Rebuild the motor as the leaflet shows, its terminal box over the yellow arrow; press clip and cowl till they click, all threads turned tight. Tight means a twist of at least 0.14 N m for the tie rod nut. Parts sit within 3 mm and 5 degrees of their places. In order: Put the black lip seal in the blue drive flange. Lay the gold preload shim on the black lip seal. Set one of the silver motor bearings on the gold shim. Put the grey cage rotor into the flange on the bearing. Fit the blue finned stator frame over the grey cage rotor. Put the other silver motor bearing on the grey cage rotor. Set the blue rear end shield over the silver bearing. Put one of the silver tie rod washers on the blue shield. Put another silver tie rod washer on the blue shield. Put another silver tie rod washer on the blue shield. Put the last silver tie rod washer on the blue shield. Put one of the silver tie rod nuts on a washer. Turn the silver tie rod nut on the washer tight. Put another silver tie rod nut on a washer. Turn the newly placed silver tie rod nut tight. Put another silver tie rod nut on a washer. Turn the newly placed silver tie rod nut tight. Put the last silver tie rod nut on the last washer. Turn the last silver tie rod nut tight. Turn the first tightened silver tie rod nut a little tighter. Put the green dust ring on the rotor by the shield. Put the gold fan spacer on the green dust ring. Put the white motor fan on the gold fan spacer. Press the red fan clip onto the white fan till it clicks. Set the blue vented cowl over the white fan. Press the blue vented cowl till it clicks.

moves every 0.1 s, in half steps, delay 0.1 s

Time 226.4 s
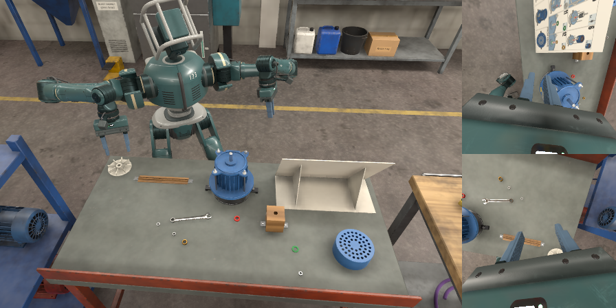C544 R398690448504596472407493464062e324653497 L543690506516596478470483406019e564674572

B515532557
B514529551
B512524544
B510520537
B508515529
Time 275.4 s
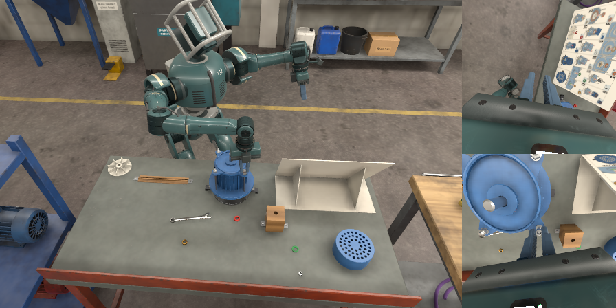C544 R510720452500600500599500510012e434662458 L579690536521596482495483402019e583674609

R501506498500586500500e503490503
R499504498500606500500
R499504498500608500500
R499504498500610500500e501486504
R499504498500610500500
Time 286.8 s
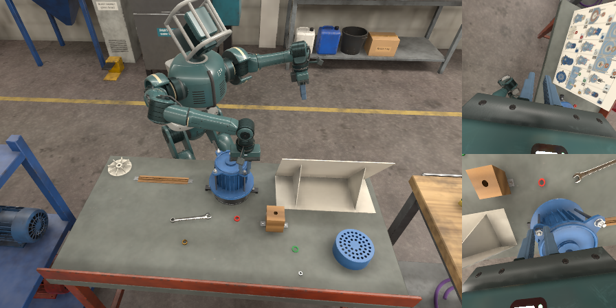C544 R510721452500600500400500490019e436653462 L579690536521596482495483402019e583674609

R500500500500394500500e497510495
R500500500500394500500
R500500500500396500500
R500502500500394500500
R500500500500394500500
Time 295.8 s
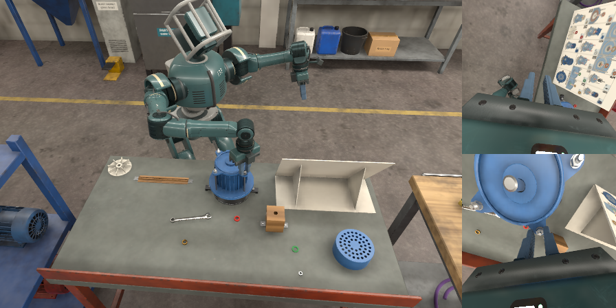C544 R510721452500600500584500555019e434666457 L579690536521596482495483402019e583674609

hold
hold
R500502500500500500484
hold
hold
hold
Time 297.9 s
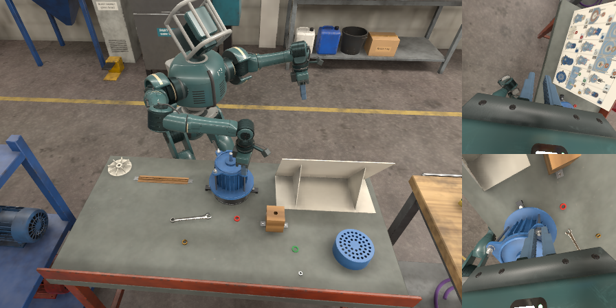C544 R510722452500600500466500406012e435659459 L579690536521596482495483402019e583674609

R499500498500608500500
R499500498500606500500
R499500498500606500500
R499498498500608500500
R499498498500608500500
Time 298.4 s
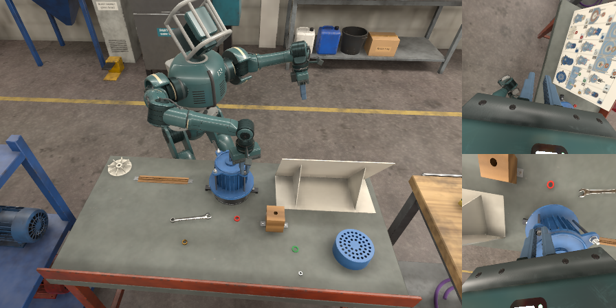C544 R510722453501600500405500468012e435655461 L579690536521596482495483402019e583674609

R499498498500606500500e507478510
R499498498500608500500
R499498498500608500500
R499498498500606500500
R499498498500606500500
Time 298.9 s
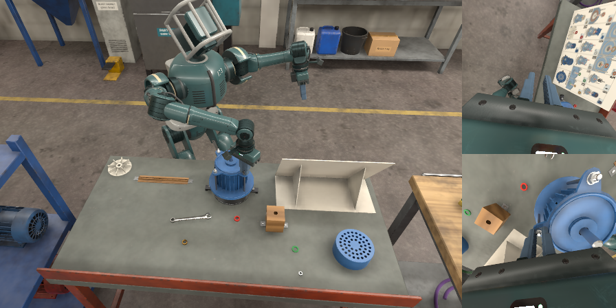C544 R510722452501600500430500571012e437650463 L579690536521596482495483402019e583674609

R499498498500608500500
R499498498500584500500
R499498498500542500500
hold
hold
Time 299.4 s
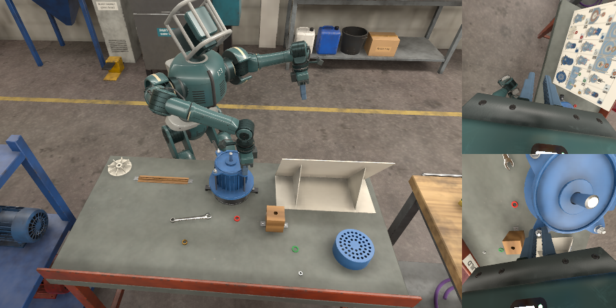C544 R510722452501600500490500599012e438646465 L579690536521596482495483402019e583674609

R499498498499500502510
R499498498499500502507
R498498499500500500500
R499498504
hold
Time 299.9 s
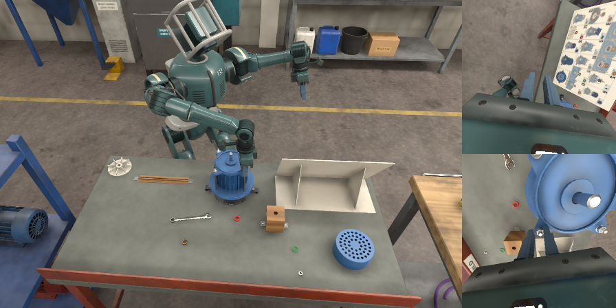C544 R510722452501600500490501599018e438646465 L579690536521596482495483402019e583674609

R499496504
R499494504500492500500
R499494504500456500500
R497494503501416502500
R498498501501398502500e496516491
R501502498500394500500
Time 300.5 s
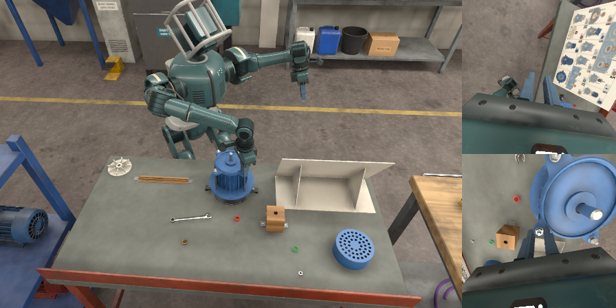C544 R510721452500600499458501591019e437648464 L579690536521596482495483402019e583674609

R502502501500394500500
R500500500500394500500
R500500500500394500500
R500500500500394500500
R500500500500394500500e499510496
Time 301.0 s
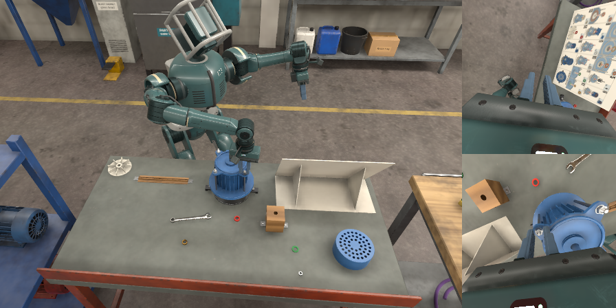C544 R510721452500600500401500513019e436653461 L579690536521596482495483402019e583674609

R500500500500394500500
R500500500500394500500
R500500500500394500500
R500500500500394500500
R500500500498394499500
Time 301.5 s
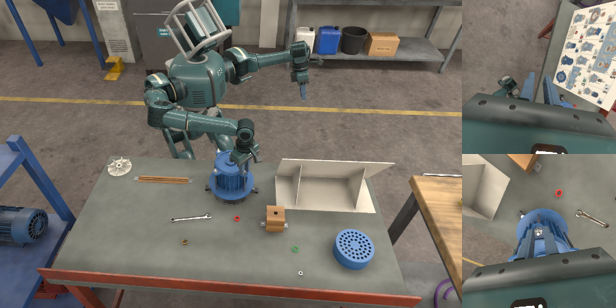C544 R510721452500600500436500423019e435657460 L579690536521596482495483402019e583674609

R500500500500396500500
R500502500500394500500
R501502498500396500500e499508498
R500500500500394500500
R500498500500394500500
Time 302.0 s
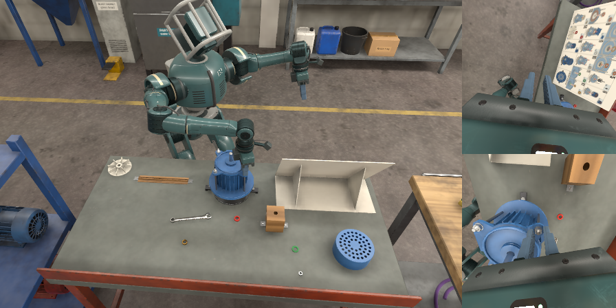C544 R510721452500600500531500405019e434661458 L579690536521596482495483402019e583674609

R500500500500394500500
R500502500500396500500
R500500500499394502500e502508499
R500500500499394502500
R500500500500394500500
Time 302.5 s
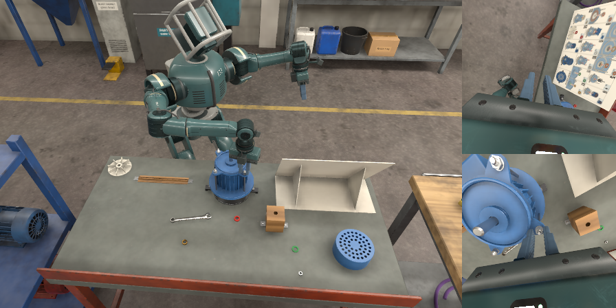C544 R510721452500600500597500475019e434664458 L579690536521596482495483402019e583674609

R500500500500394500500
R500500500500400500497e498502499
R500504500500438500500
R500506500500480500500
hold
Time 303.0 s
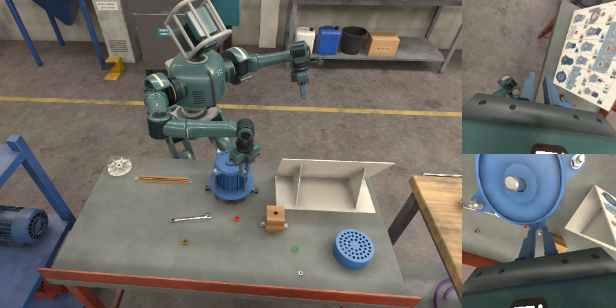C544 R510721452500600500582500558016e434666457 L579690536521596482495483402019e583674609

hold
R500500500500500500484
hold
hold
hold
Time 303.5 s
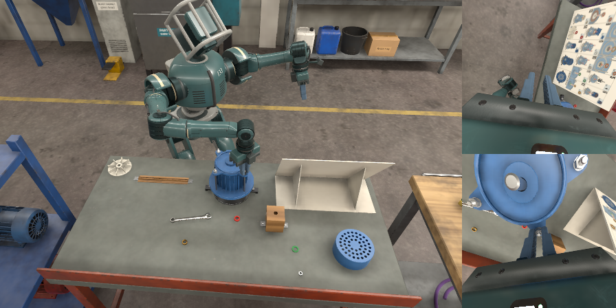C544 R510722452501600500581500559012e434666457 L579690536521596482495483402019e583674609

R498500499500508500500
R498500499500544500500
R498500499500582500500
R498500499500600500500
R498500499500602500500
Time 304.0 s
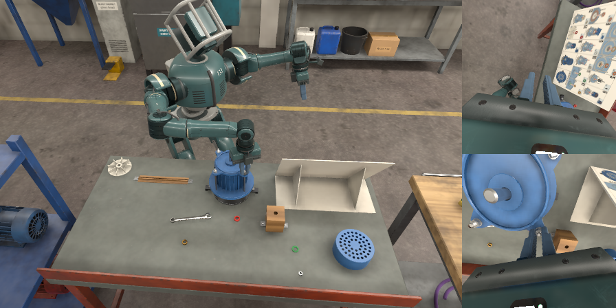C544 R510722452500600500595500530012e434665457 L579690536521596482495483402019e583674609

R498500499500602500500
R498500499500602500500e501484504
R498500499500602500500
R498500499500604500500
R499500498500602500500
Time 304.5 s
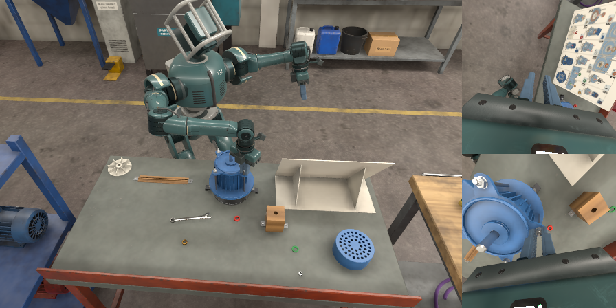C544 R510722452500600500573500432012e434663458 L579690536521596482495483402019e583674609

R499500498500604500500
R499500498500604500500
R499500498500602500500e501484504
R499500498500602500500
R499500498498602499500
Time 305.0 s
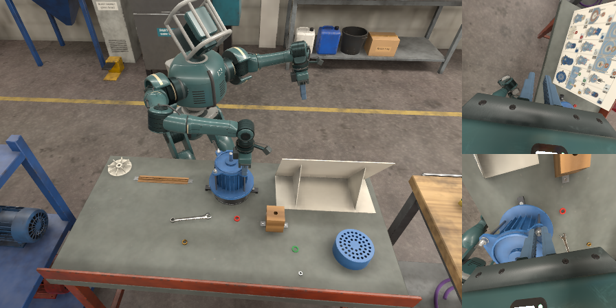C544 R510722452500600500486500401012e435660459 L579690536521596482495483402019e583674609

R499500498498604499500
R499498498500602500500
R499498498500604500500e504480507
R499498498500602500500
R499498498500602500500
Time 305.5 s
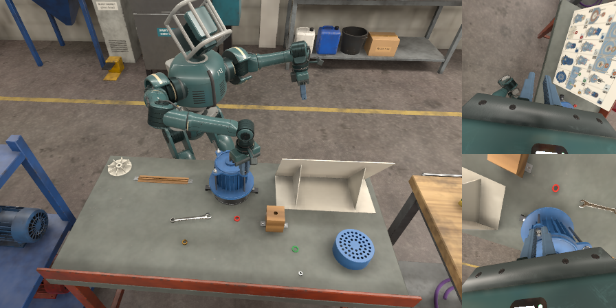C544 R510722453500600500410500456012e435656460 L579690536521596482495483402019e583674609

R499498498500602500500
R499498498500602500500
R499498498500604500500
R499498498500604500500e507478512
R499498498500604500500
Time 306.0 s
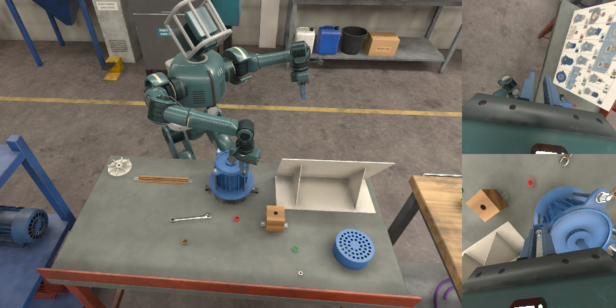C544 R510722453501600500412500548012e436653462 L579690536521596482495483402019e583674609

R499498498499604502500
R499498498499596502500
R499498498500560500500
hold
hold
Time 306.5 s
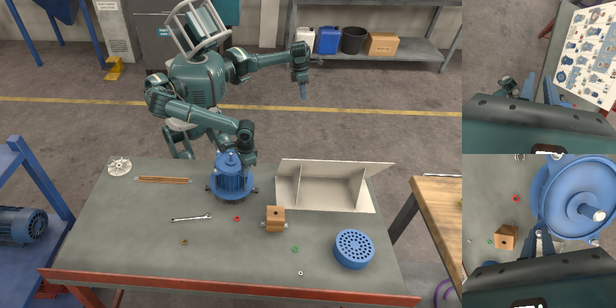C544 R510722452500600500467500594012e438648464 L579690536521596482495483402019e583674609

hold
R499498498500504500510
R499498498500504500507
R498498499
hold
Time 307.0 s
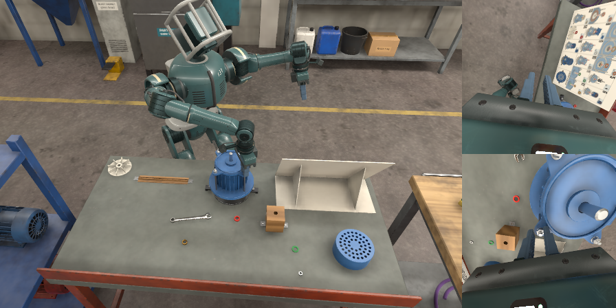C544 R510722452501600500468500595018e437648464 L579690536521596482495483402019e583674609

R497486503
R497464503499500502500
R497440503
R499432502
R501428498500500500509
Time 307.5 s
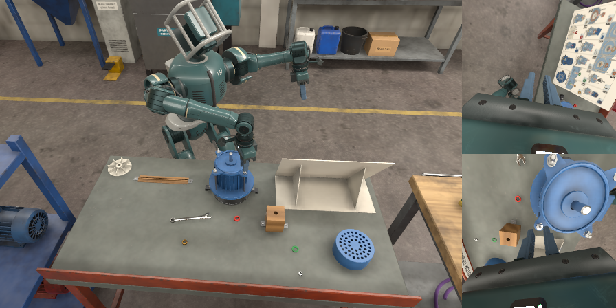C544 R510713452500600499469501595019e436645466 L579690536521596482495483402019e583674609

R501418498
R499422502
R501438502
R502462501
R501484498
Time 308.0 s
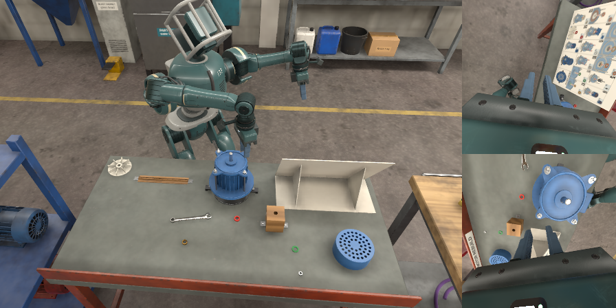C544 R510694452501600499468501595028e436639470 L579690536521596482495483402019e583674609

hold
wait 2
B501501501
B505506505
B510512511
B516519517
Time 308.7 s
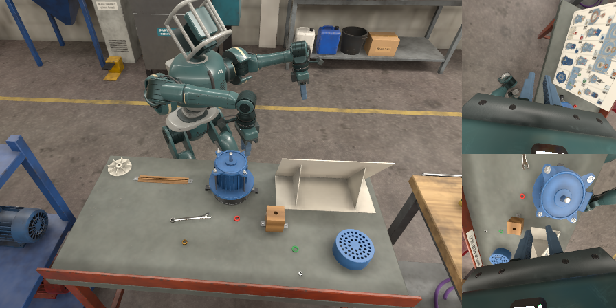C544 R511693452501600499468501595028e438638470 L580689537522596482495483402019e585674609

B521524522
B524529526
B526532528
B528535530
B528535531
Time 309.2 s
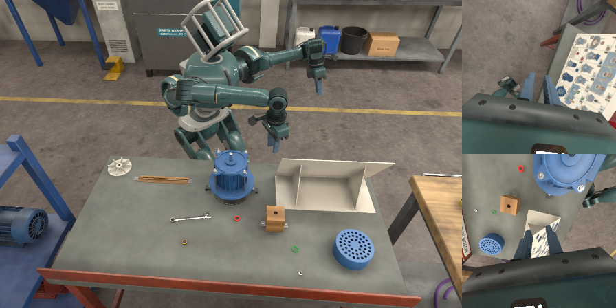C544 R540693457501600499460501592028e465638468 L601690547523596484504483402019e599674620

B528534531
B527532529
B524529525
B520524521
B516519518
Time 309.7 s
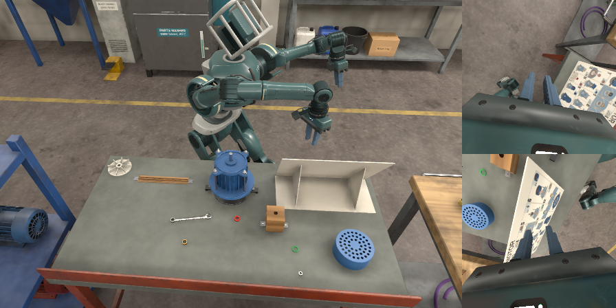C544 R577693467500600499450501587028e500638469 L627690563524596487515483403019e617674635

B511513513
B506507506
B505503504
B512504509
B525508519
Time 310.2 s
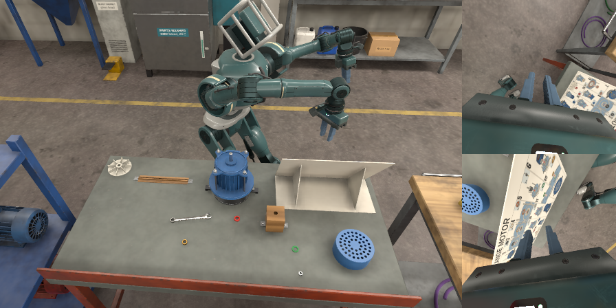C544 R589693472500600499446501584028e514638471 L636690570525596488519483403019e623674641

B539513528
B548517535
B554519540
B556520542
B554519540
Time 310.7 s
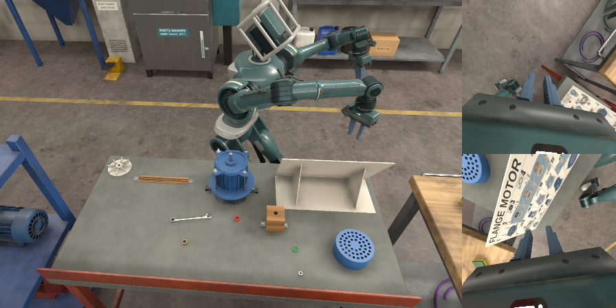C544 R617693473501600500438501579028e547638465 L654690576526596490528483406019e636674647

B550518537
B541515531
B530511523
R496498501500500500500 B517506514
hold
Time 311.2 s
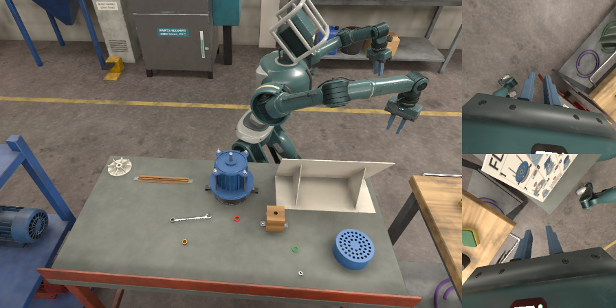C544 R660693482500600500428500569028e586638463 L681690588527596494542483411019e651674655

hold
hold
hold
hold
hold
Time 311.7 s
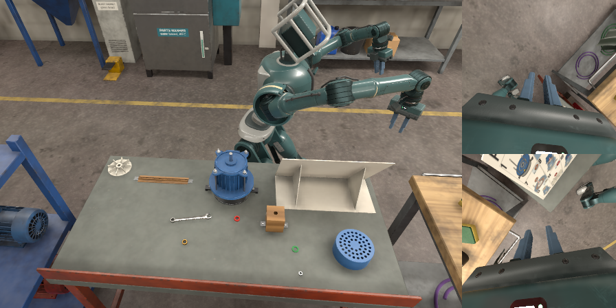C544 R661693483500600500427500568028e588638463 L682690589527596495542483411019e651674655

hold
R490480491
R478462477500498500500
R457470456500496500500
R441494437500494500500
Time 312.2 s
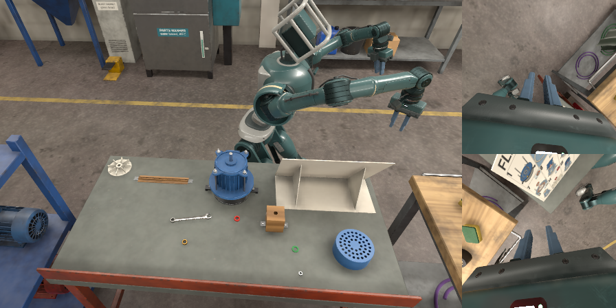C544 R658688479501600499426501568028e585637462 L682690589527596494542483411019e651674655

R434508426500494500500
R430514425499494502500
R428516425499494502500
R430516425500494500500
R429518423500494500500
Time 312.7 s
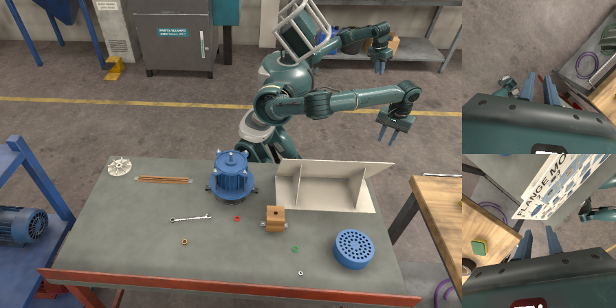C544 R640691458501600499423501563028e567638447 L682690589527596494542483411019e651674655

R430516425499492502500
R428518425499492502500
R428518425500494500500e430544467
R428516425500494500500
R430516425499494502500
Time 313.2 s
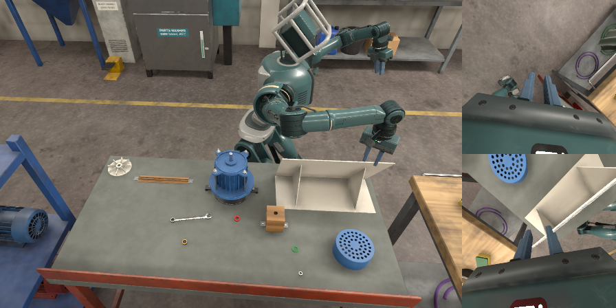C544 R622695439501600499419501559028e546648436 L682690589527596494542483411019e651674655

R430516425499494502500
R430516425499494502500
R431518423499494502500
R431518423500494500500
R430516425500494500500
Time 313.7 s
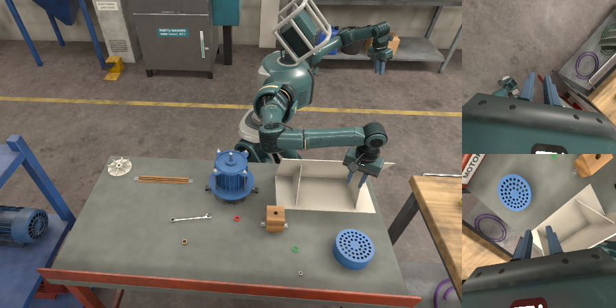C544 R601700415500600500415500553028e530660432 L682690589527596494542483411019e651674655

R430516425498494499500
R430516425498494501500
R430516425499494502500
R430516425499494502500
R430518425498494499500
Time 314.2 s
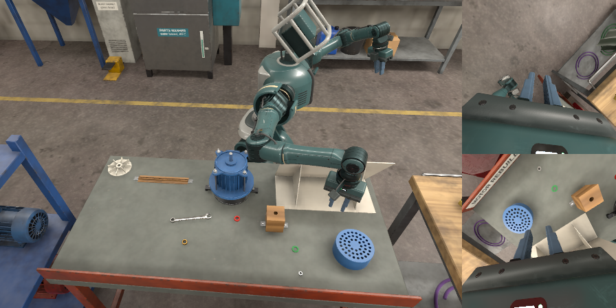C544 R582704394500600500412500548028e520670432 L682690589527596494542483411019e651674655

R430518425498494499500
R430522425499494502500
R437536430499494502500
R444552436498494501500
R458566452498496501500
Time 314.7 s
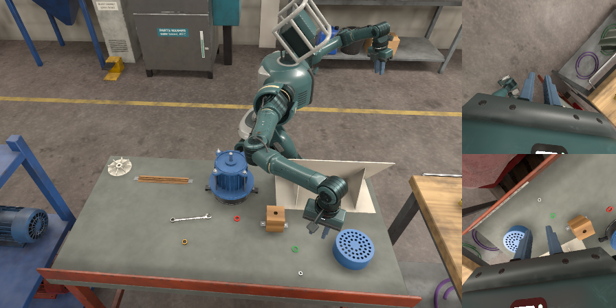C544 R564712374500600500410500543028e518673432 L682690589527596494542483411019e651674655

R470580466498496499500
R485588481
R494590492
R499592498
R500592500
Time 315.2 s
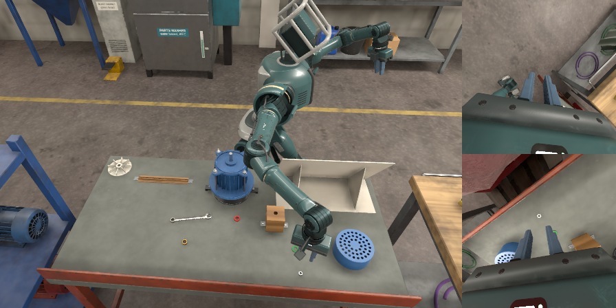C544 R558735367500600499409500541028e518677432 L682690589527596495542483411019e651674655

R500590500e512518495 Le502500501
R500590500e519518493
R500576500500500500500e521514492
R502556499e518510495
R500530500e511506499
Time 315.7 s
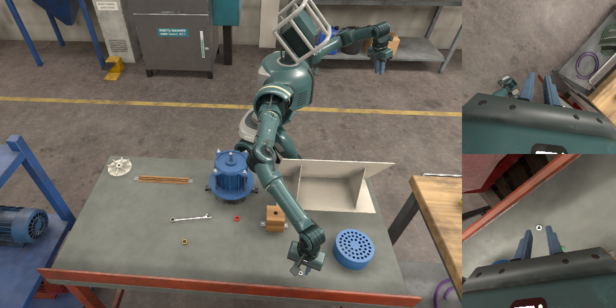C544 R558759367500600500409500541028e522681430 L682690589527596495542483411019e651674655

R500510500e504502501
Re500500500
hold
R500500500500498500500
R503502505500486500500
R506506508500474500500
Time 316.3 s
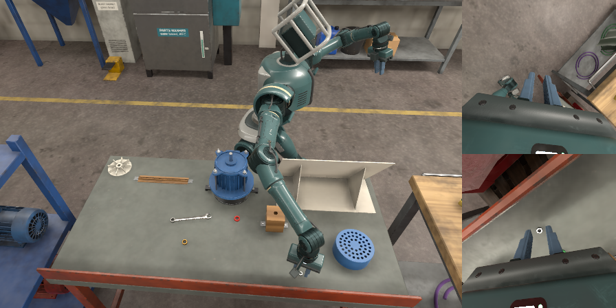C544 R559761367500600499408500540028e524682430 L682690589527596495542483411019e652674655

R506514508500468500500
R506520508500470500500
R505526506500484500500
R501530502
R500520500500500500500
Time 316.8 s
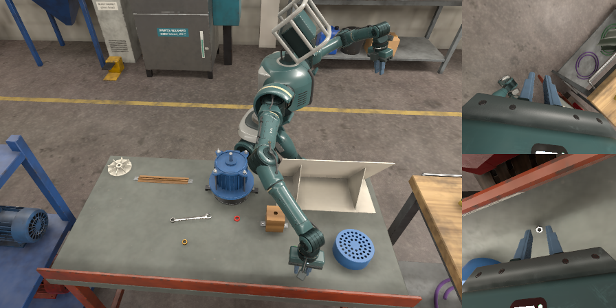C544 R560766369500600499402500518028e524683430 L682690589527596495542483411019e652674655

hold
R500500500
R500500500500500500472
hold
hold
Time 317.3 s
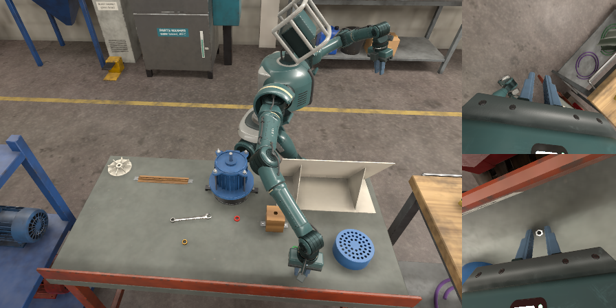C544 R560768369500600499402500518019e525684430 L682690589527596495542483411019e652674655

hold
hold
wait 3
R500476500
R501452502500496500500
R507442512500482500500
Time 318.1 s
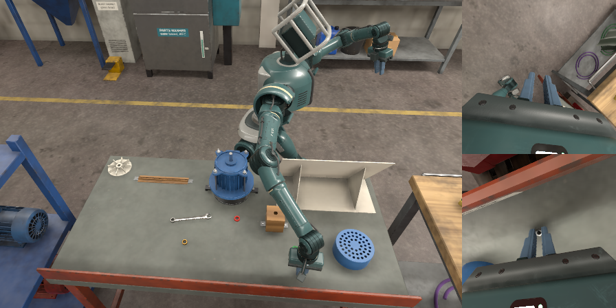C544 R560766369500600499402500518012e524683430 L682690589527596495542483411019e652674655

R511444526500464500500
R521442544502438501500
R528438560502416501500
R532440568502408501500
R532440568502404501500
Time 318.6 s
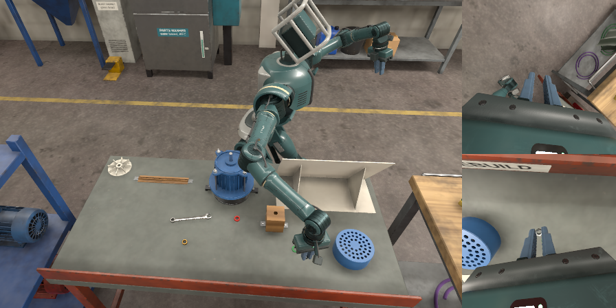C544 R564750378500600499404500472012e513683433 L682690589527596495542483411019e652674655

R532442568502402501500
R532442570502402501500
R532442568502404501500
R534442568502402501500
R534442568502402501500
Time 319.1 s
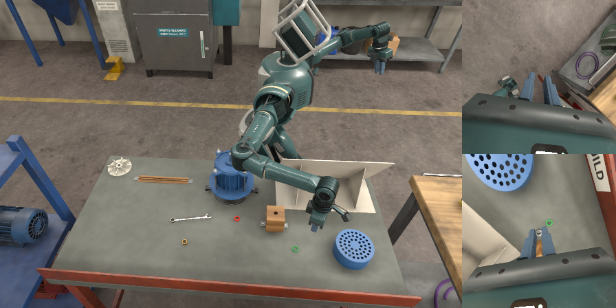C544 R572733397500600499465499406012e507684436 L682690589527596495542483411019e652674655

R532442568502404501500
R532440570502402501500
R532442570502402501500
R532442568502402501500
R533442566502402501500
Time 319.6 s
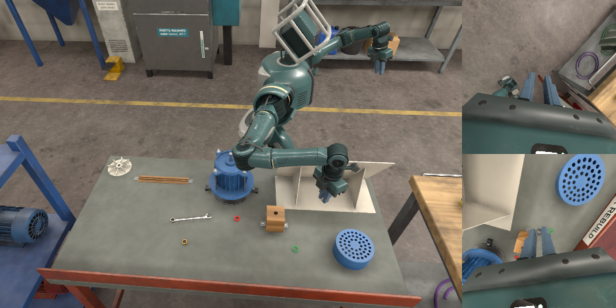C544 R581717417500600499555499417012e510682434 L682690589527596495542483411019e652674655

R534440568502402501500e534472489
R532440568502404501500e536464492
R530442567500404500500
R531442565500404500500
R527452556502420501500
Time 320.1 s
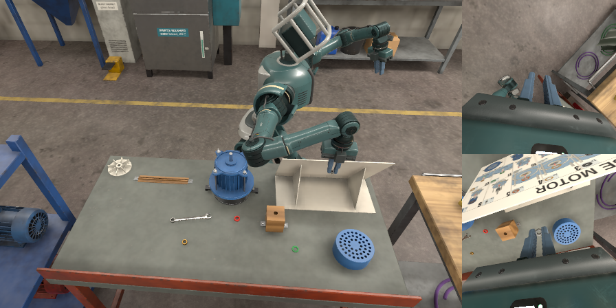C544 R589700436500600499600500495012e519674432 L682690589527596495542483411019e651674655

R521464544502438501500
R510480524502466501500
hold
R501500498500500500500
R501502498
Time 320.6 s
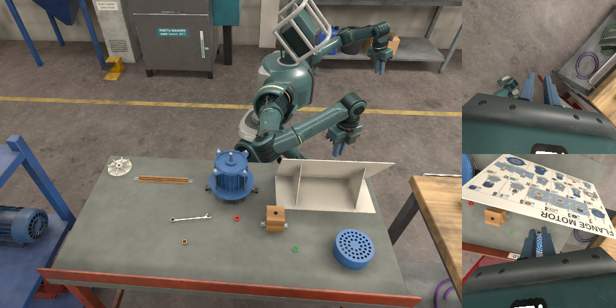C544 R593692446500600500591500542012e526669431 L682690589527596495542483411019e651674655

B500500499
B500502490
B501505474
B503509457
B504511445
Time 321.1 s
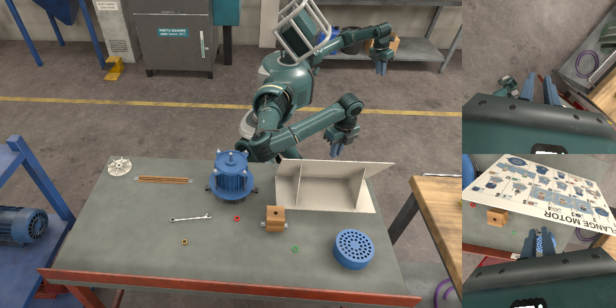C544 R591692445500600499592500539012e522669432 L683690587527596494540483410019e655674652

B504512439
B504512438
B503511446
B503508459
B502505475
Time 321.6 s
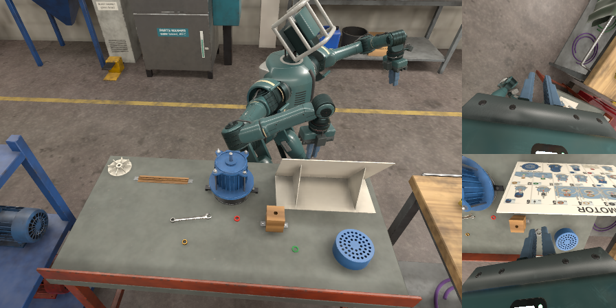C544 R568692444500600499599500517012e499669447 L690690561525596488518483403019e677674633

B501502490
B500501493
B501501485
B503503473
B504504462
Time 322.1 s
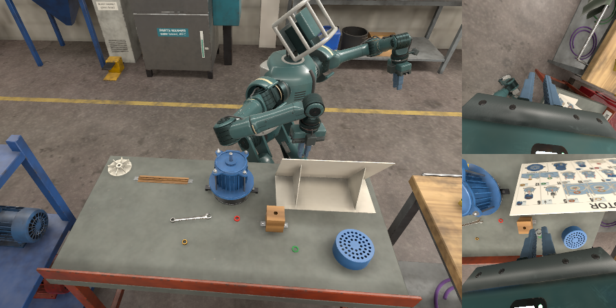C544 R561692445500600499599500510012e493669452 L691690553524596486512483402019e683674625

B505505453
B506506445
B507507438
B508508433
B508508429
